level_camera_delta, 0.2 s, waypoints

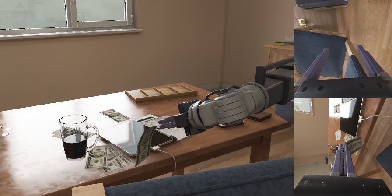R 44 323 787, -56 44 71, 27 90 -34, 1. L 362 457 503, 0 100 0, 50 0 -86, 80. Camera 1233, 0 30 95, 100 1 0

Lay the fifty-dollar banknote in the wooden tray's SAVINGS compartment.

R500501500499500500499 L500499501
